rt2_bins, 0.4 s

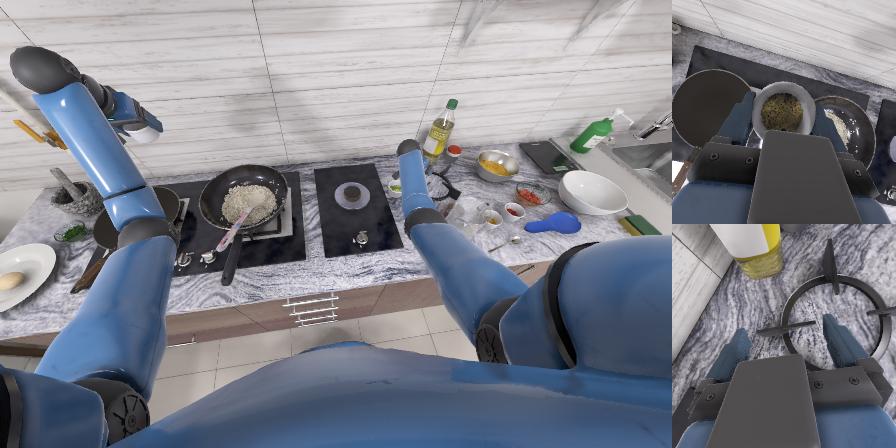R 762 -486 63, 39 -56 -73, -82 -57 0, 94. L 735 406 358, 58 4 -81, 7 -100 0, 69. Base. Head -10 56. Camera 101 -12 713, 55 -10 -83, -17 -98 0

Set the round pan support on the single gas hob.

0 134 118 115 128 128 128 0 128 128 128 128 128 128 95 128 128 128 128 128
